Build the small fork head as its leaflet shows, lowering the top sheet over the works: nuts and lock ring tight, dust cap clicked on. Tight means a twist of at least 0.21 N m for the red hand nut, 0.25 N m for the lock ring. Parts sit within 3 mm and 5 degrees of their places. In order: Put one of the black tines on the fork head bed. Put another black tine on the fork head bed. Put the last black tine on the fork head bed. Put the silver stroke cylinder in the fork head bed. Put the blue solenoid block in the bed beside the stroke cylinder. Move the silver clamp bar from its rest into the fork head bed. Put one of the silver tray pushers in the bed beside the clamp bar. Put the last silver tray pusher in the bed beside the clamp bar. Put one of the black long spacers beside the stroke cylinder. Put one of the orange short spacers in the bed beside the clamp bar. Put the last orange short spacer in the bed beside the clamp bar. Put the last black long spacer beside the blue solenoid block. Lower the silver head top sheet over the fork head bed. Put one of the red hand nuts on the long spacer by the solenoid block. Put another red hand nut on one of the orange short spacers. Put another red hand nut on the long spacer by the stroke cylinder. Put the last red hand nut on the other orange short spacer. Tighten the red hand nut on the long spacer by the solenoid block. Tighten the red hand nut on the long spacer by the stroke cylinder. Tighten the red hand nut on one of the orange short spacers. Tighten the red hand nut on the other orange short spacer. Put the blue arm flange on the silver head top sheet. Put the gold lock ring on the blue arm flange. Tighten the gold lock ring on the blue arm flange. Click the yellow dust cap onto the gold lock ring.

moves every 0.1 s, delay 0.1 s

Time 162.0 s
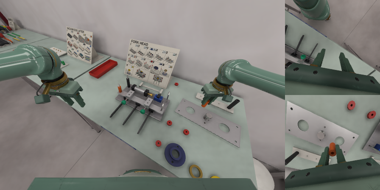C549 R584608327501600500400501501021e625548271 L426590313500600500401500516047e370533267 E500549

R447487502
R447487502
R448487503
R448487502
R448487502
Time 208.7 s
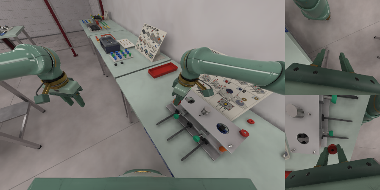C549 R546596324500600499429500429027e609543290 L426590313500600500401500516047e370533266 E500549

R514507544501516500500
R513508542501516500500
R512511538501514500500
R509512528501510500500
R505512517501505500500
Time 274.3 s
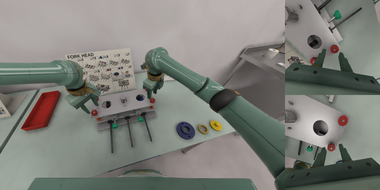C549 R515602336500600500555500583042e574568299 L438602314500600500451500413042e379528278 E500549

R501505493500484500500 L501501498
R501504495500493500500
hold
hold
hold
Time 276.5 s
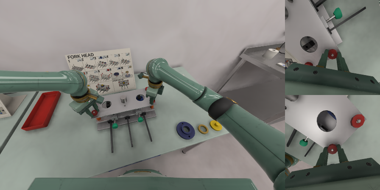C549 R515611333500600500549500587029e575575296 L438610314500600500442500418027e379532279 E500549

R500500500500548500500e504490504 L500500500499547500500
R500500500500555500500 L500500500499554500500
R500500500499556500500 L500500500499557500500
R500500500499556500500 L500500500499557500500
R500500500500556500500e504490504 L500500500498556501500
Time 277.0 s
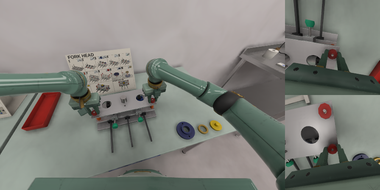C549 R515611333500600500599500510029e577568299 L438610314500600501400500500027e378536278 E500549

R500500500500557500500 L500500500498556501500e500502501
R500500500500557500500 L500500500499556501500
R500500500500557500500 L500500500499557501500
R500500500500556501500 L500500500499557500500
R500500500500557501500 L500500500499557500500
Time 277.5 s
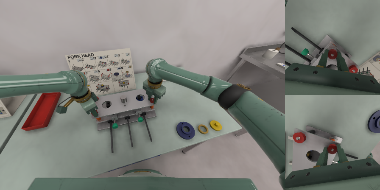C549 R515611333500600500559500419029e579562301 L438610314499600500450500586027e377539278 E500549

R500500500500557500500e502490502 L500500500499557500500
R500500500500556500500 L500500500499556500500
R500500499500556500500 L500500500499556500500
R500500499500557500500 L500500499498557500500
R500500499500556501500 L500500499498557500500
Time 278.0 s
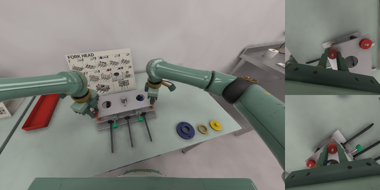C549 R515611333500600500460500408029e580556302 L438610314499600501549499587027e377542277 E500549

R500500499500556500500 L500500499498557500500
R500500499500557500500e501490502 L500500499498557500500
R500500499500557500500 L500500499498557501500e500502501
R500500499500557500500 L500500499498557501500
R500500499500556501500 L500500499498556501500
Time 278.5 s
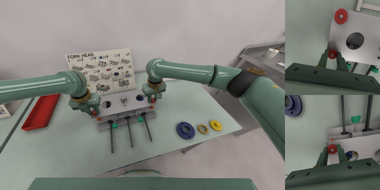C549 R515611333500600500401500489029e580549303 L438610314500600501600500501027e376545276 E500549

R500500499500556501500 L500500499498556501500
R500500499500556500500 L500500499499557501500
R500500499500557501500 L500500499499557501500
R500500499500552501500 L500500499499551501500
R500500499500543500500 L500500499499543501500
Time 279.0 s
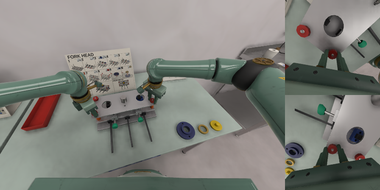C549 R516611333500600500438500579029e580541304 L438610314500600501554501416027e377548275 E500549

R500500499500528500500 L500500499499529501500
R499500499500513500500 L500500499499513500500
hold
hold
R500500499500500500514 L500500499500500500515
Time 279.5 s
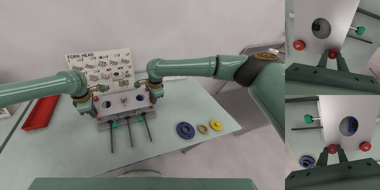C549 R515611333500600500460500592029e579539304 L438610314499600501530501405027e377549275 E500549

R500500499500500500512 L500500499500500500512
hold
L500499500
R500499501500497500500 L500499500500498500500
R500499500500486500500 L500499500500487500500
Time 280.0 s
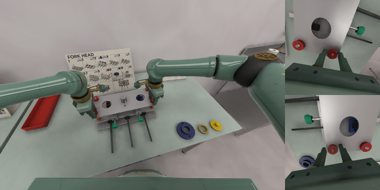C549 R515611333500600500459500591041e579540304 L438610314499600501531501405039e377549275 E500549

R500499500500473500500e502510499 L500499500500473500500
R501500500500459500500 L500500500500459500500
R501500500500450500500 L500500499501450501500
R500500499500446500500 L500500499501446501500
R499499499500446500500 L500499500501445500500e500490502
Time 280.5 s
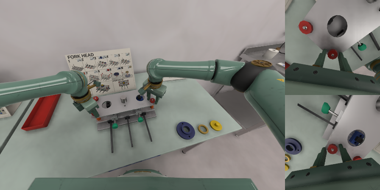C549 R516611333500600500408500539041e580546304 L438610314499600500588501452039e377547276 E500549

R500499499500446500500 L500500500501445500500
R500500500500445500500 L500499500501445500500
R500500500500445500500 L500500499501446500500
R500500499500445500500 L500499499501445500500
R500500499500445500500 L500500499501445501500
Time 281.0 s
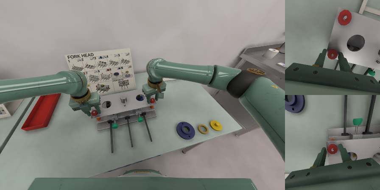C549 R515611333500600500413500451041e580551303 L438610314500600500592500540039e377544276 E500549

R500500500501445500500 L500499500501445501500
R500500500501445500500e499515497 L501500500501445500500
R500499499500445500500 L500499500501445500500
R500500499500445500500 L500499499500445500500
R500500500501446500500 L500500499501445500500
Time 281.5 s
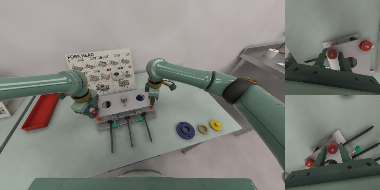C549 R515611333499600500505500400041e580559301 L438610314499600500505500600039e377541277 E500549

R500500500501445500500 L500500500501445500500
R500499499500445499500e496513497 L500499500501445500500e501491502
R500500499500445499500 L500499499501445500500
R500500500501445500500 L500500499501445500500
R500500500501446500500 L501500499500446500500
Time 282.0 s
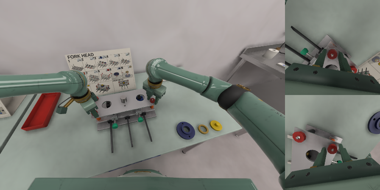C549 R515611333500600500587500452041e579565300 L438610314499600501418499557039e378537278 E500549

R500500499500445500500 L500499500500445500500
R500500499500445500500e495513495 L500499500501445500500
R500500499500445500500 L500500500501445500500
R500499500501445500500 L500500499501445500500
R500499500501446500500 L500500499501445500500
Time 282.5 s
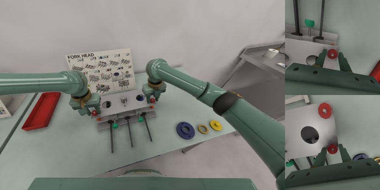C549 R515611333500600500588500548041e576571298 L438611314499600500408499461039e378534279 E500549

R500500499500445500500e493514495 L500499500501445500500
R500500499500445500500 L500499499501447500500
R500500500500445500500 L501499499501454500500
R500500500500447500500 L501500499500465500500e504492503
R500500499500454500500 L500499500500480500500
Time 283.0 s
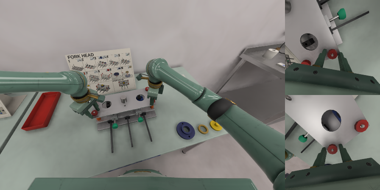C549 R515611333500600500506500600041e573578295 L438610314499600500471500404039e379531279 E500549

R501500499501465500500e494510496 L500499500500493500500
R500499499501480500500 L500500499500499500500
hold
R500499500 L500499500
hold
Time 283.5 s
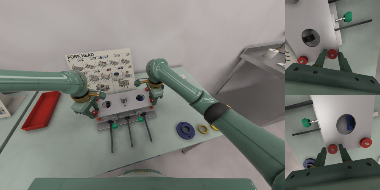C549 R515611333500600500472500596041e571580294 L438610314499600500478500403039e380530279 E500549

R500500500500500500460 L500499500500500500461
hold
hold
hold
R500500499500503500500 L500500499500502500500
R500500499500515500500 L500500499500515500500
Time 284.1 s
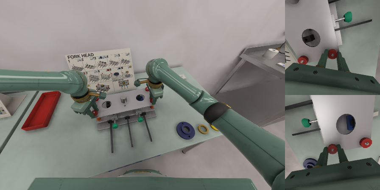C549 R515611333500600500473500596029e571580294 L438610314499600500477500403029e380530279 E500549

R500500499500529500500 L500500499500530500500
R500500499500543500500 L500500500499543500500
R500500499500552500500e506490505 L500500500499551500500
R500500499499556500500 L500500500499556500500
R500500500499556500500 L500500499499557500500
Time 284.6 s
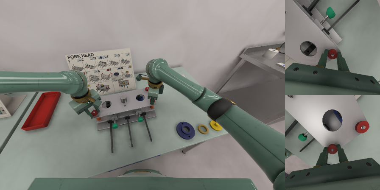C549 R515611333500600500541500591029e575575296 L438610314499600501420500439029e378533279 E500549

R500500500500556500500 L500500499498556500500
R500500500500557500500e505489504 L500500499498557500500
R500500500500557501500 L500500499498557501500
R500500500500557501500 L500500499499556501500
R500500500500557501500 L500500500499556500500
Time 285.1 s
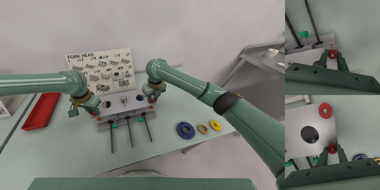C549 R515611333500600500599500511029e578568299 L438610314500600500408499538029e378537278 E500549

R500500500500556501500e503490503 L500500500499557500500
R500500500500556501500 L500500499499557500500
R500500500500557501500 L500500499499557500500
R500500500500557501500 L500500499499557500500
R500500500500556501500 L500500499498556500500
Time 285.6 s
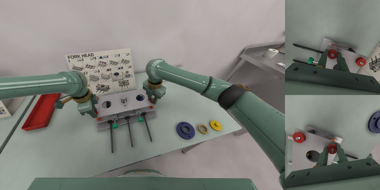C549 R515611333500600500559500419029e579561301 L438610314499600501487499599029e377541277 E500549

R500500500500556500500e502491502 L500500499498556500500e501503501
R500500500500557500500 L500500499498557500500
R501500500500556500500 L500500499499556500500
R501500500500556500500 L500500499498556500500
R501500499500556500500 L500500499498556501500
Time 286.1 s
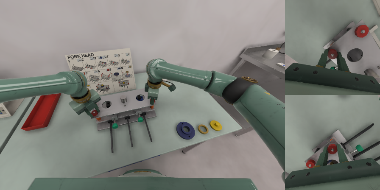C549 R515611333500600500460500408029e580555302 L438610314500600501579499561029e377544276 E500549

R500500499500557500500 L500500499499556501500
R500500499500557500500 L500500499499557501500
R500500499500556501500e501491501 L500500499499557501500
R500500499500556501500 L500500499499557501500
R500500499500556500500 L500500499499557501500
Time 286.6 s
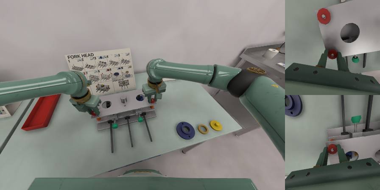C549 R516612333500600500401500487029e580549303 L438610314500600501593501463029e377547276 E500549

R500500499500557500500 L500500499499557501500
R500500499500556500500 L500500499499555501500
R500500499500548500500 L500500499499548500500
R500500499500538500500 L500500499499538500500e501501501
R500500499500522500500 L500500499499522500500
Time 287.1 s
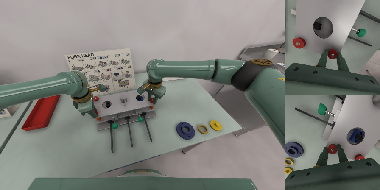C549 R515612333500600500433500574029e579542304 L438610314499600501523501403029e377550275 E500549

hold
L500500499499501500500
hold
R500500499500500500515 L500500499499500500515
R500500499500500500512 L500500499499500500510
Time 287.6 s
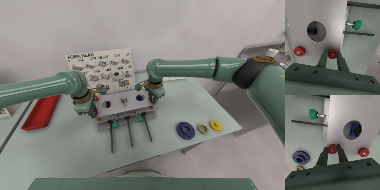C549 R516611333500600500443500582029e579541304 L438610314499600501511501401029e377549275 E500549

hold
L500499500
R500499500500497500500 L500499500500497500500
R500499500500485500500 L500499500500485500500
R500499500500471500500 L500500500501471500500
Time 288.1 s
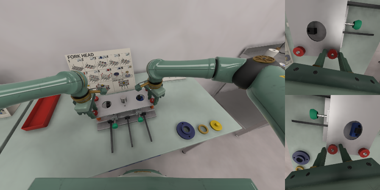C549 R515611333500600500440500580041e579542304 L438610314499600500515500401039e377549276 E500549

R500500500500457500500 L500500500501457500500
R500500500500448500500 L500500499501448500500
R501500500501444500500e502517498 L500499499501444500500
R500500499500443500500 L500499499501443500500
R500500499500444500500 L500500500501444500500
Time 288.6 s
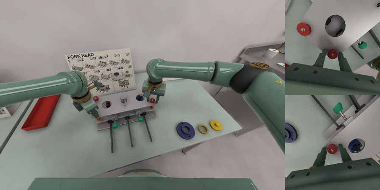C549 R516612333500600500400500506041e580549303 L438610314500600501585501447039e377547276 E500549

R500499500500443500500 L500500500501444501500
R500499500500443500500 L500500500500443500500e502492503
R500500499500444500500 L501499499501443500500
R500500499501444500500 L500499499501444500500
R500500499501444500500 L500500499501444500500
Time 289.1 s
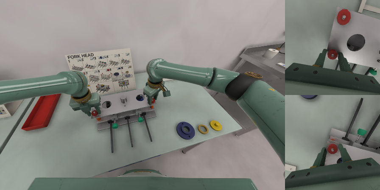C549 R515612333500600500445500417041e581555302 L438611314499600501588500547039e377544277 E500549

R500500500500444500500e498515497 L500500500501443500500
R500500500500443499500 L500499500500443501500
R500500499501443499500 L500499500500444500500
R500499499501443500500 L500499500501443500500
R500500499500444500500 L500500499501444500500e500491501
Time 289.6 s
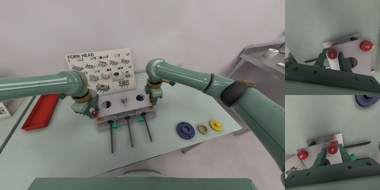C549 R515612333500600500545500411041e579562300 L438610314499600500504500600039e377541277 E500549

R500500500500444500500 L500500499501444501500
R500500500500444500500 L501499499501443500500
R500499500501444500500e496514495 L501499500501444500500
R500500499501444500500 L500500499500444500500
R500500499500443500500 L500500499500443500500
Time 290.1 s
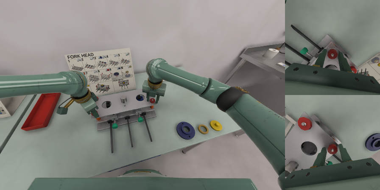C549 R515611333500600500600500493041e578569299 L438610314499600501416499554039e378537278 E500549

R500500500500444500500 L500499500501443500500
R500500500501444500500e494514495 L500499500501444500500
R500499499501443500500 L500499499501444500500
R500500499500443500500 L500500499501443500500
R500500500500444500500e492513494 L500499500501443500500
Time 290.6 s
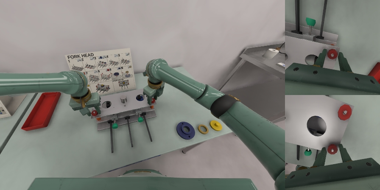C549 R515611333500600500556500583041e575575296 L438610314499600500411499455039e379534279 E500549

R501500500500445500500 L500500500501445500500
R500500499501452500500 L500499500501452500500
R500500499501462500500 L500500499500462500500
R500499500500478500500 L501499499500478500500
hold
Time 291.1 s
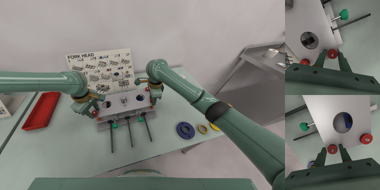C549 R515612333499600500475500597041e572580294 L438611314499600500475500403039e379531279 E500549

hold
hold
R500500499501500500460 L500500500500500500462
hold
hold
